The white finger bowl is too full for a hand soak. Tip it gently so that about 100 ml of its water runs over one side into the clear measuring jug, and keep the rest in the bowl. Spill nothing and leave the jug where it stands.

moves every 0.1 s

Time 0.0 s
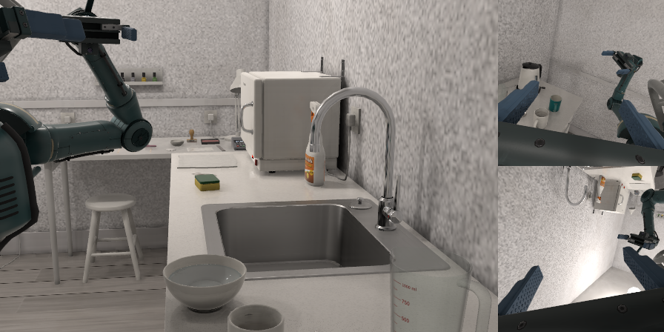C512 R448502399545507589416537540110e423574352 L438497497543507410410496457110e430554588

R500500500500500500460
R502503504499499499460
R506507510496498497460
R512515518493496495460
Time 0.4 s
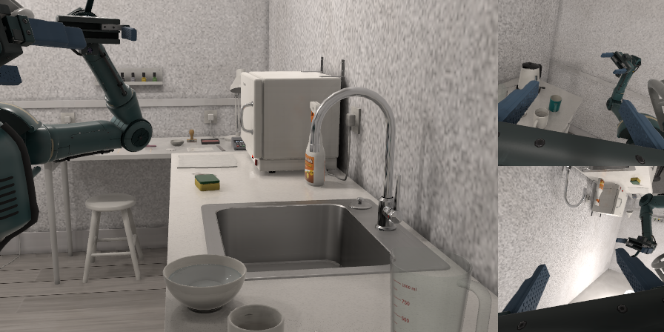C512 R450504402544509589417541537087e424574352 L438497497543507410410496457110e430554588

R517523526490494493460
R519529531488493492464
R518533533487493491500
R515535531487493491500
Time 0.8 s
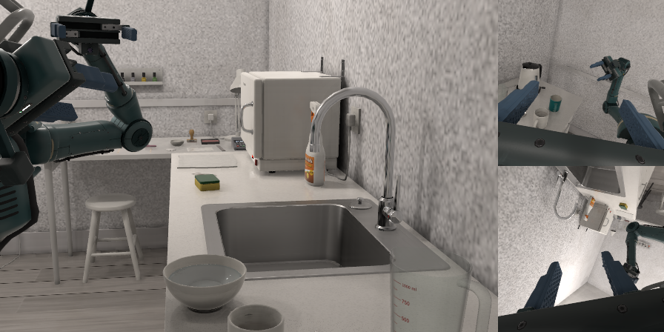C512 R458518416536520591420557519051e427580357 L438497497543508410410496457110e430554588

R514537530487493491500
R513538529487493491500
R512539528487493491500
R510540527487493492500
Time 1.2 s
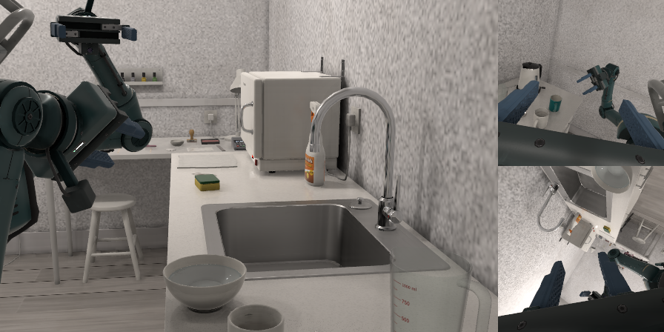C512 R463535429530533590428570499047e430587362 L438497497543508410410496457110e430554588

R509541527486493492500
R508541526487493491500
R507543526487492491500
R507543525487493491500
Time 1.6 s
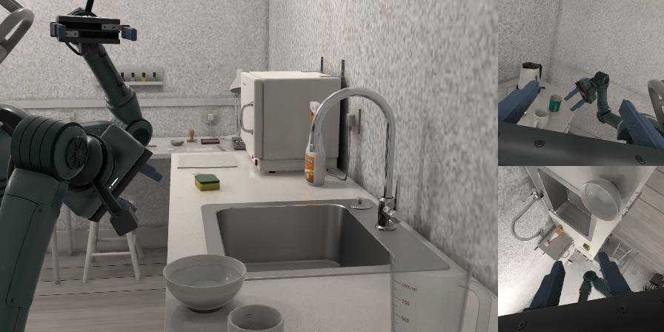C512 R466553441526546585440576477047e430594366 L438497497543508410410496457110e430554588

R507543524486493491500
R506542524487493491500
R506543524487493491500e501511511
R506542524487493491500e503510512
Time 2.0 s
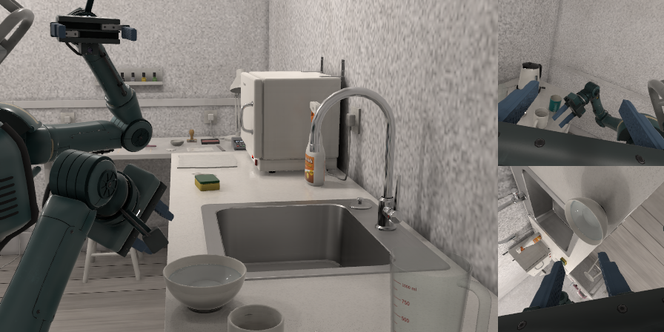C512 R469572452525559577455577455047e430599370 L438497497543508410410496457110e430554588

R507542525487493491500e504508511
R507538524487493492500e507507512
R508535523488494492500
R508527518491496493500
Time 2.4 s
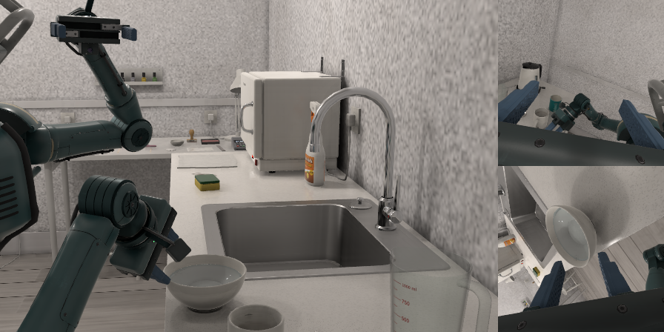C512 R472589462525569568470573438047e432602376 L438497497543508410410496457110e430554588

R506518512494497496500
R503509507496498498500
R501503503
hold
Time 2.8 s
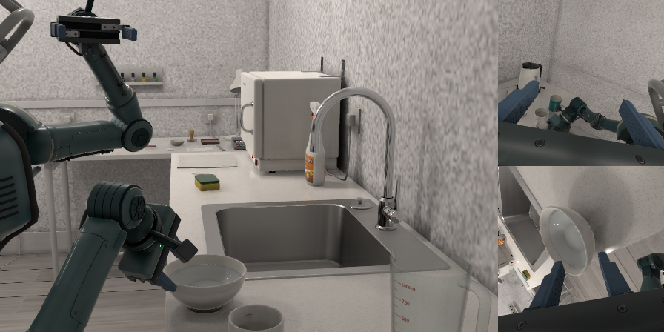C512 R473592465526571565474571434047e434603378 L438497497543507410410496457110e430554588

hold
R502509501
R505519504
R507524509
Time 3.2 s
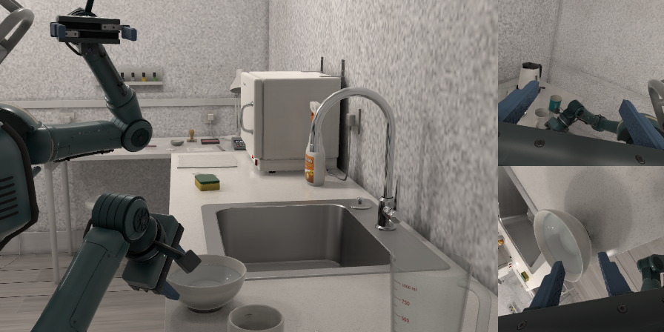C512 R475598466526571565474570434047e432604378 L438497497543508410410496457110e430554589

R508524513
R508522516
R507519516e498511514
R505514512e499509512
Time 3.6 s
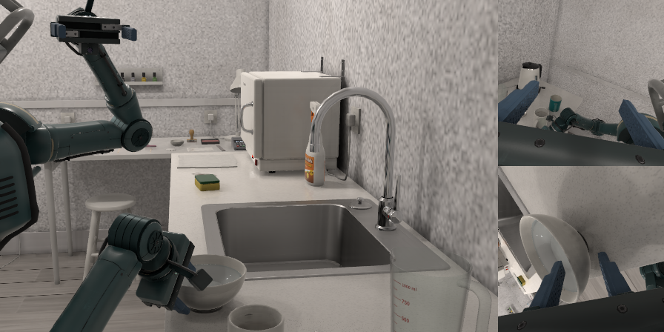C512 R478607473526571566474571434047e431609383 L438497497543508410410496457110e430554588

R503509508
R501504504
hold
R500500500
R500500500500500500467
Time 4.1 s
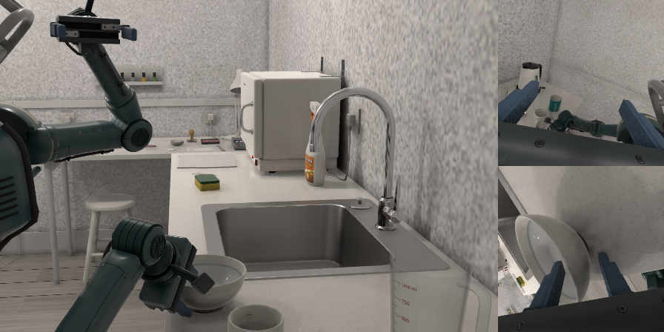C512 R478608475526571566474571434047e431610385 L438497497543507410410496457110e430554588

hold
hold
hold
hold
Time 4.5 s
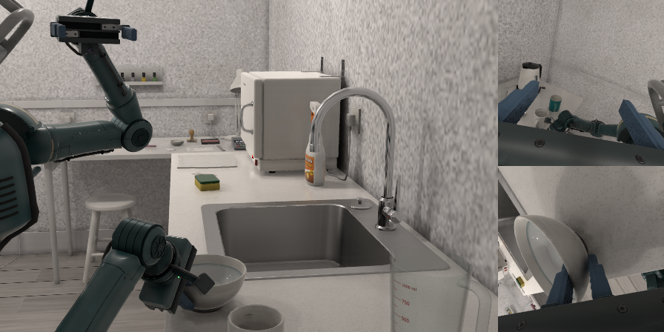C512 R478609475526571565474570434020e431610385 L438497497543507410410496457110e430554588

hold
hold
hold
hold
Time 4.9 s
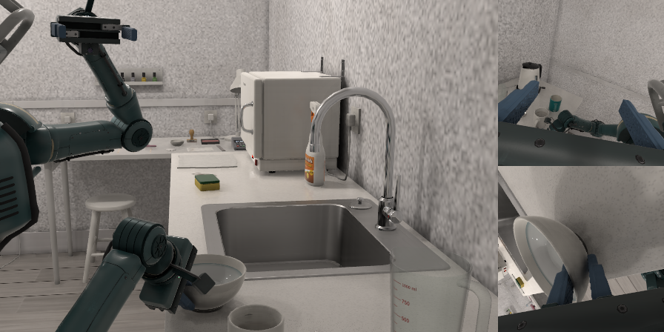C512 R478609475526571565473570434020e431610385 L438497497543507410410496457110e430554588

hold
R500498500
hold
hold
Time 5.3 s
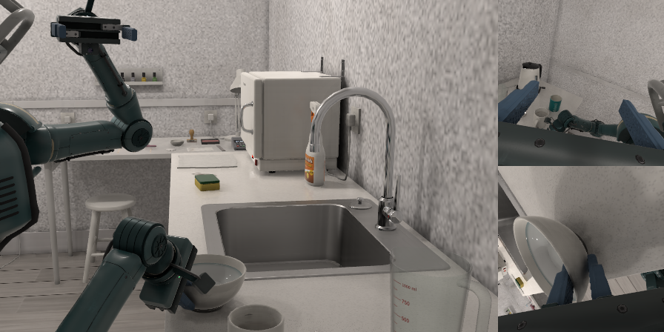C512 R478609475526572565473570434020e431610385 L438497497543507410410496457110e430554588

R500494500
R500489500
R501481500
R502474499502501499500
